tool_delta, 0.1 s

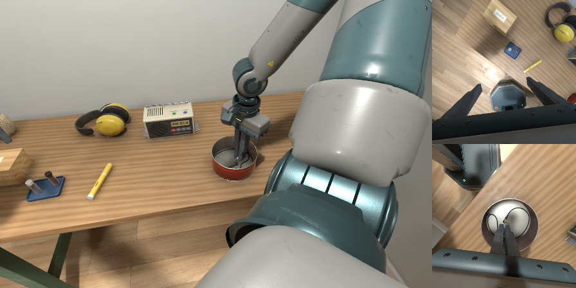R 75 496 455, 0 100 0, -71 0 71, 5. L -441 277 244, 0 100 0, 56 0 83, 128. Camera 536, 0 70 71, 100 0 0

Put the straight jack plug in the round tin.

R513488513500500519495 L500500500500500500500
